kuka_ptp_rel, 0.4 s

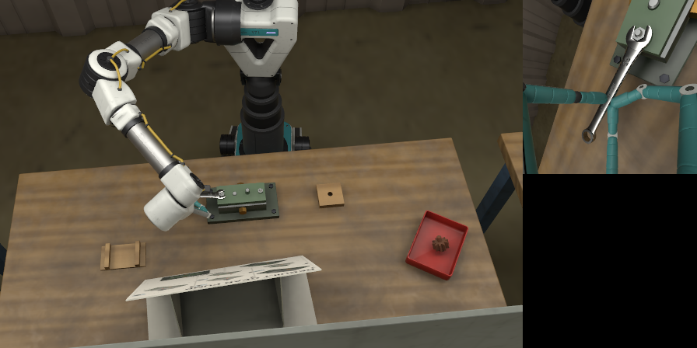R joints 122 27 -122 81 142 -100 45, 528 -172 42, -59 4 -81, 81 -2 -59, 5, tips 0 -11 166, 4 6 163, -4 7 163. Torso joints 249. Base. Camera 1315 82 1423, -53 -4 -85, -5 100 -2

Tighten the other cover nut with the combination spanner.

PTP_REL {A1 0.41, A2 8.49, A3 2.95, A4 8.31, A5 0.82, A6 6.20, A7 15.19}
GRIP(0.0)
SET_torso({t1 0.9})
